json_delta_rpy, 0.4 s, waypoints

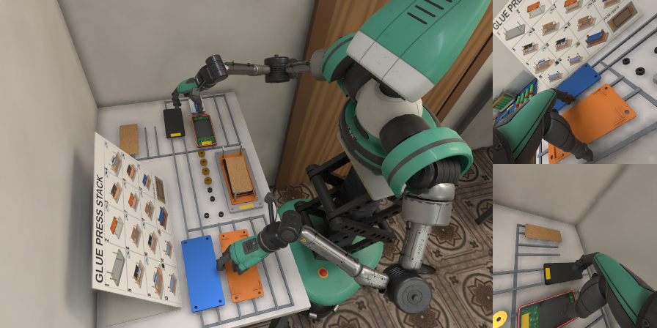R 566 -322 120, -1 0 -100, 77 -64 -1, 71, tips 15 4 125, 24 90 125, 7 90 125, -10 40 66, -22 39 60. L 509 219 28, 0 0 -100, -100 3 0, 96, tips 15 11 123, 23 -105 125, 6 -105 125, -10 -40 66, -22 -39 60. Base. Camera 647 577 948, -20 -59 -78, -97 25 6

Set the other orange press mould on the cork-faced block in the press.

{"right": {"position": {"x": 0.2, "y": 0.0, "z": -0.3}, "thumb": {"thumb_x": 0.1, "thumb_y": 0.1, "thumb_z": 0.0}, "index": {"index_x": 0.0, "index_y": 0.2, "index_z": 0.0}, "middle": {"middle_x": 0.0, "middle_y": -0.2, "middle_z": 0.0}, "ring": {"ring_x": 0.0, "ring_y": 0.1, "ring_z": 0.1}, "little": {"little_x": 0.1, "little_y": 0.2, "little_z": -0.7}}, "left": {"position": {"x": 0.5, "y": -0.3, "z": -11.9}, "rotation": {"roll": 0.0, "pitch": -0.3, "yaw": -0.3}, "thumb": {"thumb_x": -0.2, "thumb_y": 0.1, "thumb_z": 0.5}, "index": {"index_x": -0.1, "index_y": 0.0, "index_z": 0.0}, "middle": {"middle_x": 0.0, "middle_y": 0.6, "middle_z": 0.0}, "ring": {"ring_x": -0.1, "ring_y": -0.3, "ring_z": -0.5}, "little": {"little_x": 0.3, "little_y": 0.0, "little_z": 0.0}}, "base": {"forward": 0.0, "left": 0.2, "turn_left": 0.0}}
